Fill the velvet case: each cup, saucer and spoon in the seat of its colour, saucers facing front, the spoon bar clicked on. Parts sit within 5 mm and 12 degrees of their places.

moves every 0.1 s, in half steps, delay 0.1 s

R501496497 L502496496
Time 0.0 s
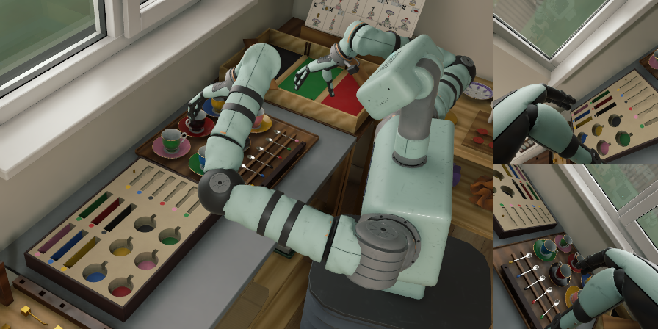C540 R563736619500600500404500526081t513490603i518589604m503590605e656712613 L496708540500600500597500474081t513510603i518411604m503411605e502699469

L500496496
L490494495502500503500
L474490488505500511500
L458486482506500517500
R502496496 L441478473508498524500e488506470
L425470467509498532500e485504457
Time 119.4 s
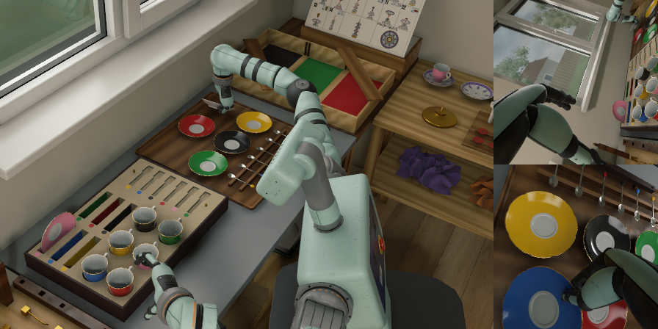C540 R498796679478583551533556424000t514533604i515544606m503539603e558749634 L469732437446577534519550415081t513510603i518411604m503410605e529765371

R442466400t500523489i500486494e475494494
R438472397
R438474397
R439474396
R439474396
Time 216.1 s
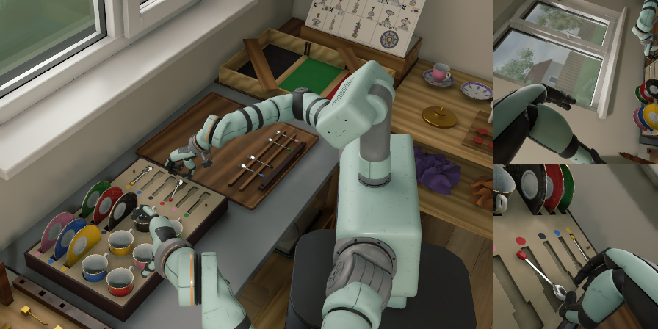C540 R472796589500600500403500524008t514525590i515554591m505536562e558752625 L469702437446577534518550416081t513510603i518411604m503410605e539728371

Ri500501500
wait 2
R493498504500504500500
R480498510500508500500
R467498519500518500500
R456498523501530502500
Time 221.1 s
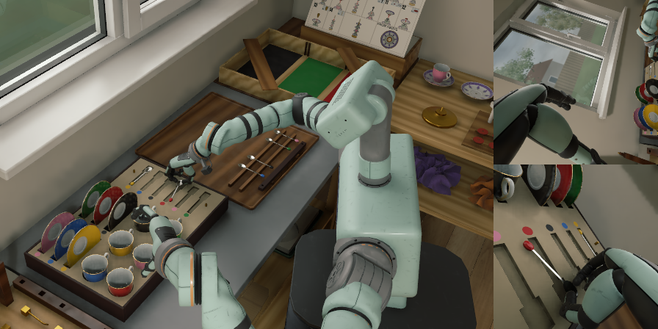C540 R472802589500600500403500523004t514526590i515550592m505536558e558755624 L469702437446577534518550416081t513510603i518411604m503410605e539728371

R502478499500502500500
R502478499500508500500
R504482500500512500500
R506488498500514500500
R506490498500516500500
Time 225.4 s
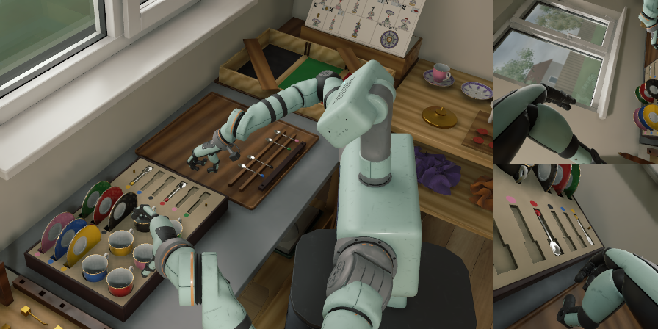C540 R489798600500600500400500507012t514522590i514556591m505536562e575741632 L469702437446577534518550416081t513510603i518411604m503410605e539728371

R545496533500444500500t500502500i500498500
R545496533497446499500t500500501i500500501
R546496535497448499500
R544496536500446500500i500501500
R543496534500446500500
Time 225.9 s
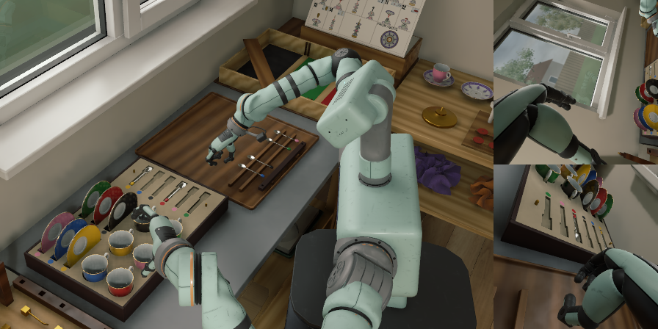C540 R501798609500600501410501457011t514523591i514556592m505536562e585723634 L469702437446577534518550416081t513510603i518411604m503410605e539728371

R545498533497446499500
R546502532497446499500
R545508531498452501500
R544514529500460500500
R533520522499474498500
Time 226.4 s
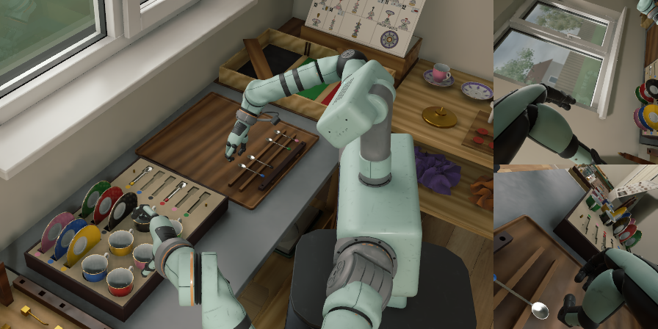C540 R513799618499600500440500420011t514523591i514556592m505536562e590723634 L469702437446577534518550416081t513510603i518411604m503410605e539728371

R519524512
R509516504500496500500
hold
hold
hold
R504512502
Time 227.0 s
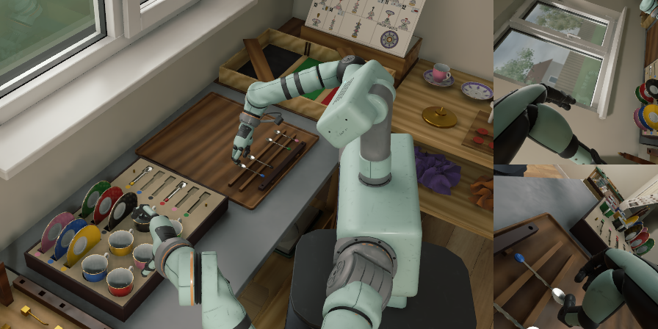C540 R516804620499600500448499415011t514523591i514556592m505536562e591728634 L469702437446577534518550416081t513510603i518411604m503410605e539728371

R505526504
R504528502
R503524501
R502512499
hold
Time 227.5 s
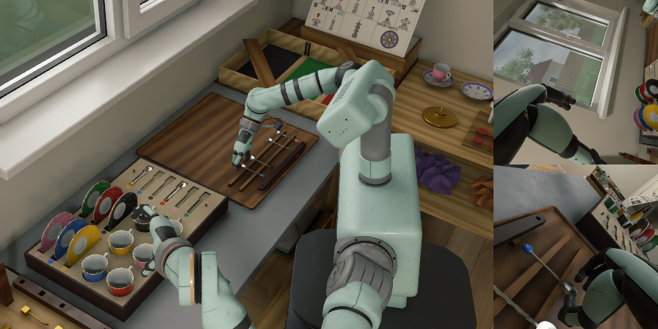C540 R516810621500600499447499415011t514523591i514556592m505536562e591734634 L469702437446577534518550416081t513510603i518411604m503410605e539728371

hold
Rt501503500i500497500
Rt501505500i501495500
R502498499
Ri500495500
Ri500495500
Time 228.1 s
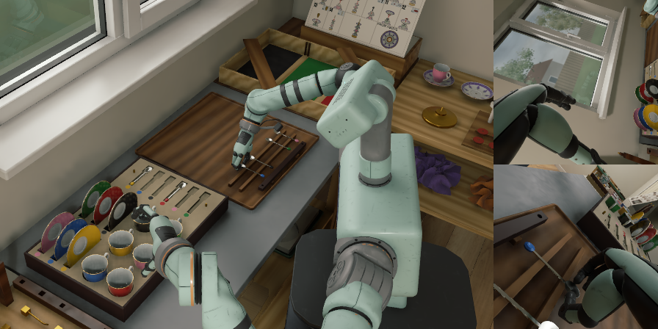C540 R516811621500600500447500415006t515526591i515552592m505536562e591734634 L469702437446577534518550416081t513510603i518411604m503410605e539728371

Rt500497500i500499500
Rt500499499i501498499m500500499
Ri500499498m500500498
Rt500502499i500497499m500500497
hold
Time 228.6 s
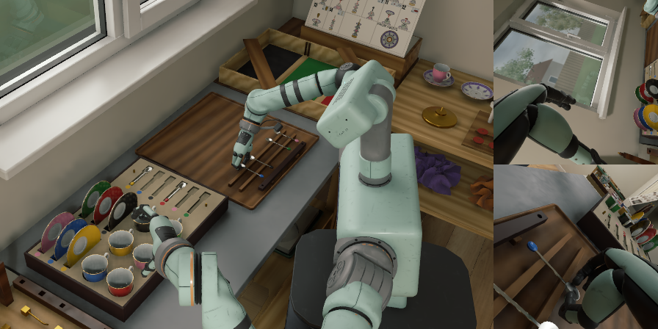C540 R516811621500600500447500415005t515525590i515550591m505536561e591734634 L469702437446577534518550416081t513510603i518411604m503410605e539728371

Rm500500498
Rt500503499m500500498
hold
R502494499t500504499
R502480499t501506497i501495497m500501498
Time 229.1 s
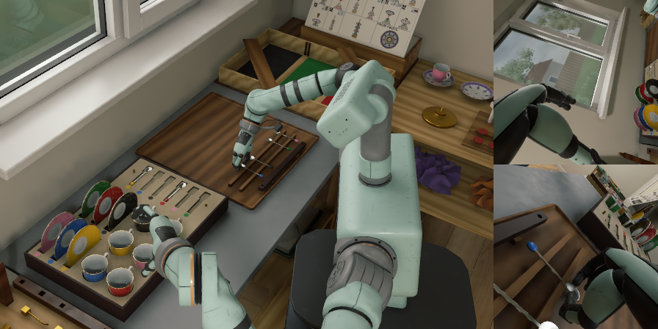C540 R516811621500600500447500415005t515525591i515549592m506536558e591734634 L469702437446577534518550416081t513510603i518411604m503410605e539728371

R500462500t501507497i501494497m500500498
R493442497500506500500i501493497m500500497
R486430492500516500500t500507497
R468434487500530500500m500500498
R449446480500544500500m500501498
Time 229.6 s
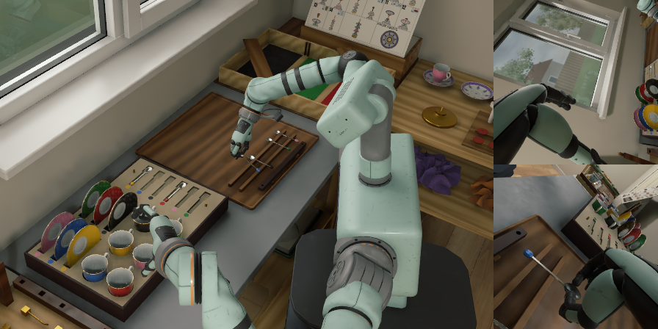C540 R514798620500600500440500420004t515526591i515549592m506537554e591724634 L469702437446577534518550416081t513510603i518411604m503410605e539728371

R437464476499552498500
R432480474500556500500
R426488473499556503500
R425490471499556503500
R424492470501556502500
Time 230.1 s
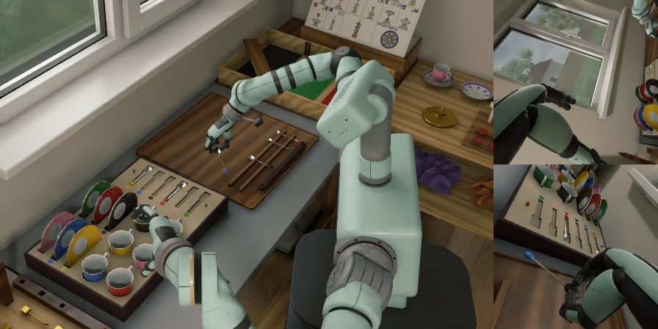C540 R495791613501600500409501459005t515526591i515549592m506538553e584721634 L469702437446577534518550416081t513510603i518411604m503410605e539728371

R424492470501558502500
R425492471501558502500
R424494472501558502500
R424494472502558503500
R423496471502556503500
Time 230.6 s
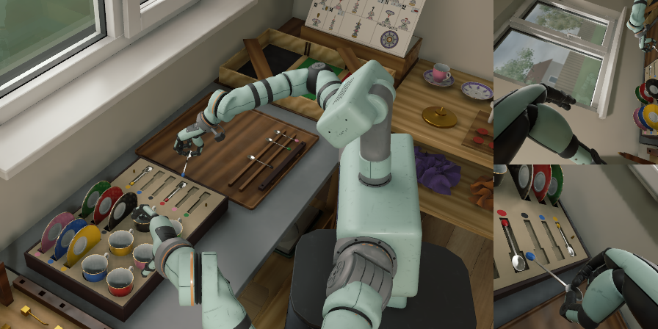C540 R474790605501600499401501512004t515527591i515548592m506538553e568734632 L469702437446577534518550416081t513510603i518411604m503410605e539728371

R424504470503550501500
R428512472503540501500
R449522480503524501500
R476526489
R494516494
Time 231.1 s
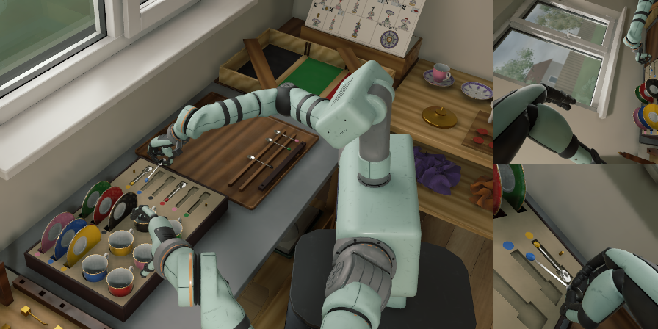C540 R457794599501600499411501546003t515527590i515548592m506538553e546746621 L469702437446577534518550416081t513510603i518411604m503410605e539728371

R502504499501500502500
hold
hold
R500496500501496502500
R499496498501490502500
